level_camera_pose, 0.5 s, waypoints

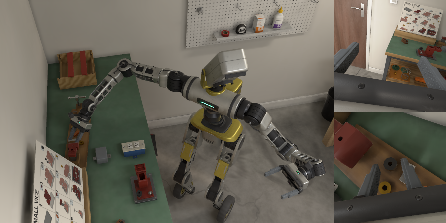R -504 1446 1202, -43 71 -56, -80 0 60, 39. L 458 1246 793, -93 7 -37, -37 4 93, 110. Base. Camera 1497, 0 71 70, 100 0 0
R374862550457571444420500560039 L614812448407507463463504593110 B500500500

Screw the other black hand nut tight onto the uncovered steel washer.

R372867547457571444420500560039
